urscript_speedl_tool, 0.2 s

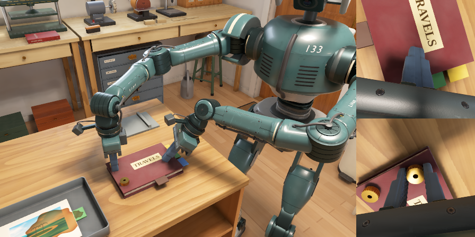R -188 578 626, 0 100 0, -29 0 96, 24. L -30 576 655, -57 82 -5, -9 0 100, 0. Base. Camera 617, 1 55 84, 100 -1 0

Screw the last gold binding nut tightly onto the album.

speedl(in_tool([0.002, 0.000, 0.000, 0.01, -0.02, 2.21]), a=5) # right
rq_move(226) # right
speedl(in_tool([0.000, 0.000, 0.000, 0.00, 0.00, 0.00]), a=5) # left
rq_move(255) # left
set_base([0.000, 0.000, 0.00])
